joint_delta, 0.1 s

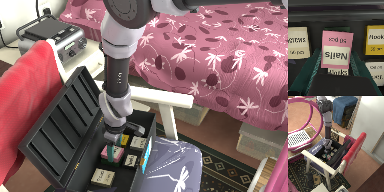R joints 94 100 -5 67 41 9 -60, 151 -671 470, -1 -13 -99, -97 -22 3, 51. Camera 612 -212 1269, -62 -44 -65, -57 82 -1

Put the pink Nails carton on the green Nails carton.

R513516508471464507460498
